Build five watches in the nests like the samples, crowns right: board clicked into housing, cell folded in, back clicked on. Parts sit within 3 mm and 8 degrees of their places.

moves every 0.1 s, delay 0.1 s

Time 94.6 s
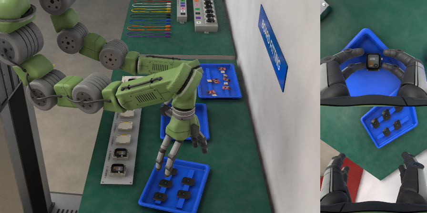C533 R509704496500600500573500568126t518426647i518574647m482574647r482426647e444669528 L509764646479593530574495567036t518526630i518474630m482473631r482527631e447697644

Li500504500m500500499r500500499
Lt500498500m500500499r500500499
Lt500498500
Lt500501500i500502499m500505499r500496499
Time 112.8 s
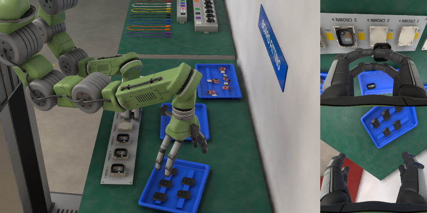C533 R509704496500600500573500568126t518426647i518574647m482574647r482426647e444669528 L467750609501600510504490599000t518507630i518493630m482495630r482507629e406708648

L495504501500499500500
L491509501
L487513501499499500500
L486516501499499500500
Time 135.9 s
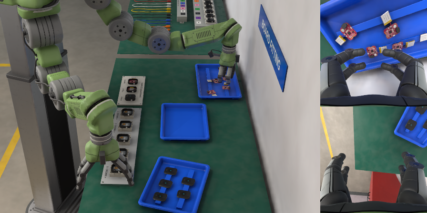C533 R454720490500600500599500513126t518426647i518574647m482574647r482426647e419685553 L567756693500600500527500596034t518525631i518475630m482474630r482525631e490704692

L500502498500485499500
L499501499500491499500
L499500500499496500500
hold
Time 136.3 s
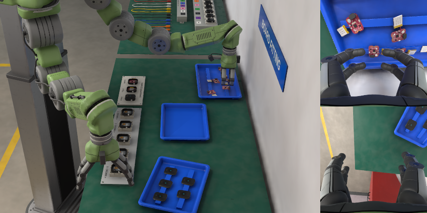C533 R454720490500600500599500513126t518426647i518574647m482574647r482426647e419685553 L567757691500600500507500600034t518525631i518475630m482474630r482525631e490705692

L499500501500500500500
hold
hold
hold
L499505501
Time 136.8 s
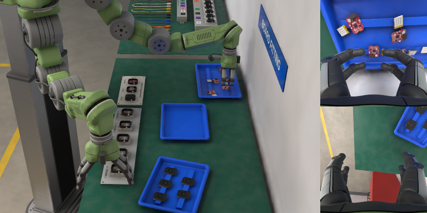C533 R454720490500600500599500513126t518426647i518574647m482574647r482426647e419685553 L567757692500600500507500600034t518525631i518475630m482474630r482525631e490705692

L499511501
L499513501
L499512501
L499511501
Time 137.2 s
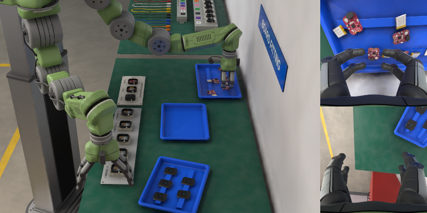C533 R454720490500600500599500513126t518426647i518574647m482574647r482426647e419685553 L567761692500600500507500600034t518525631i518475630m482474630r482525631e490706692

L499508501
hold
hold
hold
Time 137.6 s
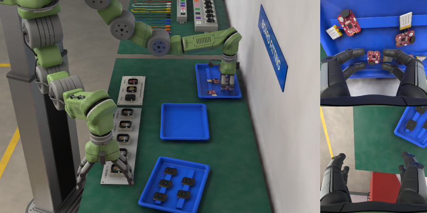C533 R454720490500600500599500513126t518426647i518574647m482574647r482426647e419685553 L567765692500600500507500600034t518525631i518475630m482474630r482525631e490707692

L499500500
Lt500496500i500503500m500503500r500497500
Lt500494500i500505500m500505500r500495500
L499499501r500495500
Li500505500m500505500r500495500
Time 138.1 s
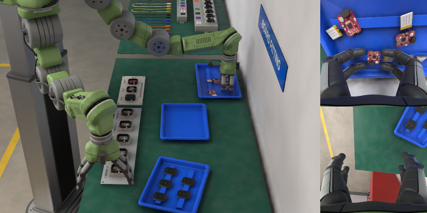C533 R454720490500600500599500513126t518426647i518574647m482574647r482426647e419685553 L567765692500600500507500600029t518522631i518477630m482477630r482523631e490707692

Lt500498500i500505500m500505500r500495500
Lm500505500r500496500
Lt500501499i500502499m500502499r500498499
Lt500499498i500505497m500505497r500494497
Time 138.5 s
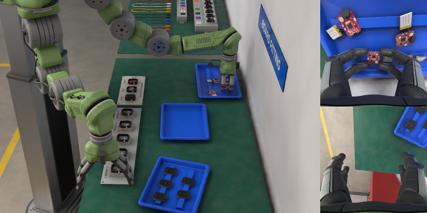C533 R454720490500600500599500513126t518426647i518574647m482574647r482426647e419685553 L567765692500600500507500600023t518520631i518480631m482480631r482520631e490707692

Lt500496497i500508496m500508495r500491495
Lt500496498
L499498501m500508496
L499492501
L499484500
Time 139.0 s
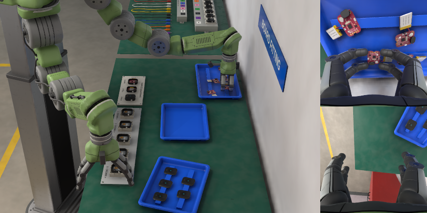C533 R454720490500600500599500513126t518426647i518574647m482574647r482426647e419685553 L567765692500600500507500600023t518520630i518481630m482481631r482520631e490707692

L498475499
L496470497
L491476490
L484485480
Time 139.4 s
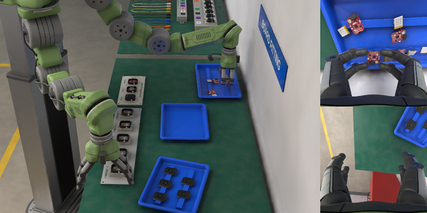C533 R454720490500600500599500513126t518426647i518574647m482574647r482426647e419685553 L567755691501600500507500600023t518520630i518481630m482481631r482520631e490705692

L475493469
L469497461
L466499457
L465499455500499501500
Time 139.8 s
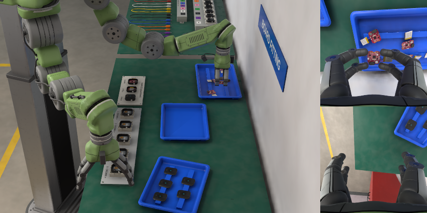C533 R454720490500600500599500513126t518426647i518574647m482574647r482426647e419685553 L557751678501600500507500600023t518520630i518481630m482481631r482520631e482709686

L464499454
L464500454499499501500
L464500455
L464500455
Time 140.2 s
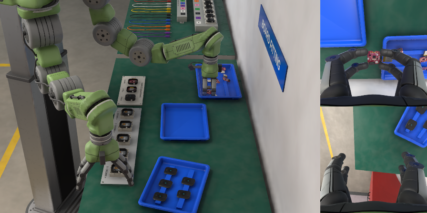C533 R454720490500600500599500513126t518426647i518574647m482574647r482426647e419685553 L542751658501600501506499600023t518520630i518481630m482481631r482520631e471713679

L465499454
L465499454
L464499455499499500500
L464499456
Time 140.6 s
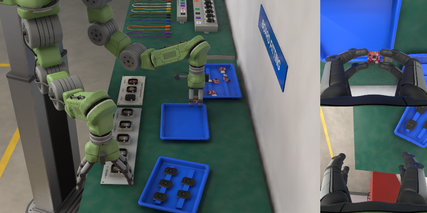C533 R454720490500600500599500513126t518426647i518574647m482574647r482426647e419685553 L527751637500600500505499600023t518520630i518481630m482481631r482520631e463715673

L465499456
L465499455
L465499455500499501500
L465499455
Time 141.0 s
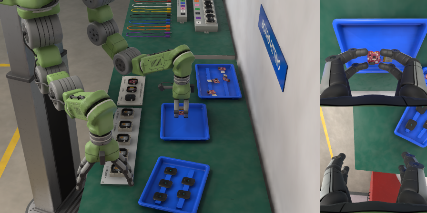C533 R454720490500600500599500513126t518426647i518574647m482574647r482426647e419685553 L511751617501600500504500600023t518520630i518481630m482481631r482520631e458716665

L464499455
L464498456
L465498456499499500500
L465498456
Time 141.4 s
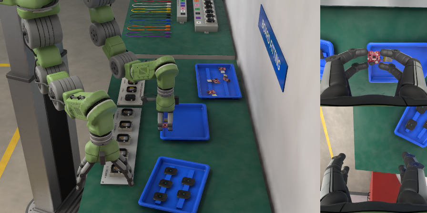C533 R454720490500600500599500513126t518426647i518574647m482574647r482426647e419685553 L496751596501600501503499600023t518520630i518481630m482481631r482520631e455715655

L465498455
L465498455
L465497456498499500500
L465497456
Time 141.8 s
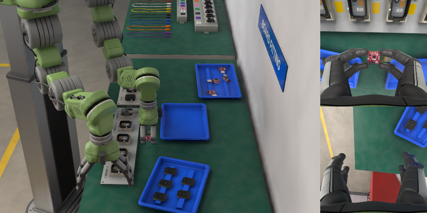C533 R454720490500600500599500513126t518426647i518574647m482574647r482426647e419685553 L481750575501600502502498600023t518520630i518481630m482481631r482520631e451713642

L467498459
L470498462
L476498469
L481498476
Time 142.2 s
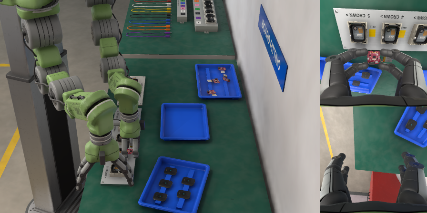C533 R454720490500600500599500513126t518426647i518574647m482574647r482426647e419685553 L466750556501600501501499600023t518520630i518481630m482481631r482520631e446705629

L488499485
L493499492
L497499497499499501500
hold
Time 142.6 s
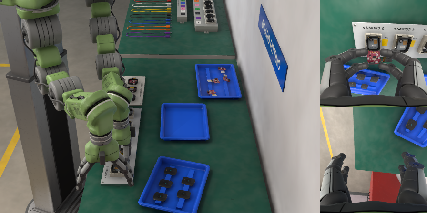C533 R454720490500600500599500513126t518426647i518574647m482574647r482426647e419685553 L460750548501600501501499600023t518520630i518481630m482481631r482520631e444698623

hold
hold
R499499501
hold
hold
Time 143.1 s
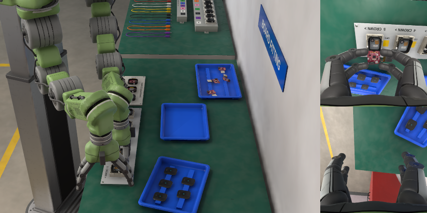C533 R454720490500600500599500513126t518426647i518574647m482574647r482426647e419685553 L460750547500600500501500600023t518520630i518481630m482481631r482520631e444698623

hold
hold
L500499503
L500498503
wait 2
